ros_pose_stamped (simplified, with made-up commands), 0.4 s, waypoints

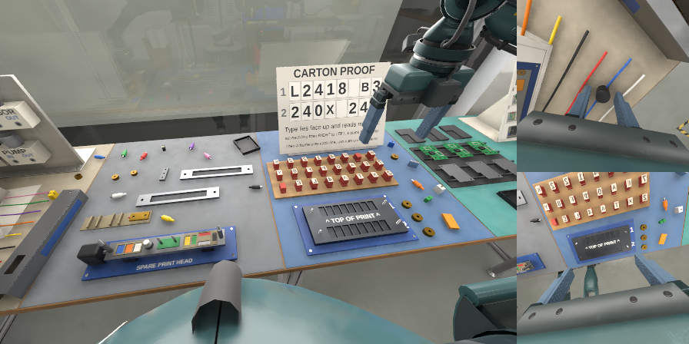R 399 -319 1075, 0 0 -100, 0 -100 0, 110. L 349 628 822, -1 0 -100, -92 -38 1, 42. Base. Head -8 45. Camera 110 -11 1299, 70 -10 -71, -14 -99 0
right_pose: {position: {x: 0.3992, y: -0.3186, z: 1.0745}, orientation: {x: -1.000, y: 0.001, z: 0.000, w: 0.000}}
right_gripper: {position: 0.1100}
left_pose: {position: {x: 0.3490, y: 0.6281, z: 0.8222}, orientation: {x: 0.831, y: -0.556, z: -0.006, w: 0.005}}
left_gripper: {position: 0.0417}
base: {forward: 0.0000, left: 0.0000, turn_left: 0.000}
head: {pan: -0.141, tilt: 0.785}

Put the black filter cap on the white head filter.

left_pose: {position: {x: 0.3491, y: 0.6280, z: 0.8221}, orientation: {x: 0.831, y: -0.556, z: -0.001, w: 0.003}}
left_gripper: {position: 0.0337}
base: {forward: -0.0001, left: 0.0003, turn_left: 0.000}
